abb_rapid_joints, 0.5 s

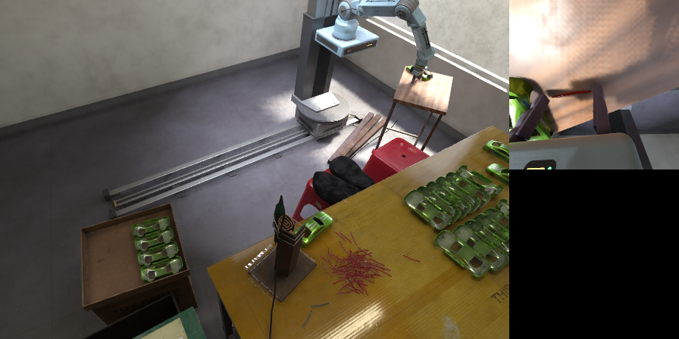R joints -2 67 31 96 -68 40 -134, 553 202 707, 0 -1 -100, 19 -98 1, 72. Torso joints 514. Base. Camera 1624 -1597 1807, -59 34 -73, 49 87 1
MoveAbsJ [-1.7,66.8,31.1,96.3,-67.9,40.2,-134.0], vmax, fine, tool0;
g_MoveTo 72.0;
Set_torso [513.5];
Set_base [0.0,0.0,0.0];

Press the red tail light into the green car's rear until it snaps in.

MoveAbsJ [-2.0,67.6,30.6,95.9,-68.2,39.6,-133.6], vmax, fine, tool0;
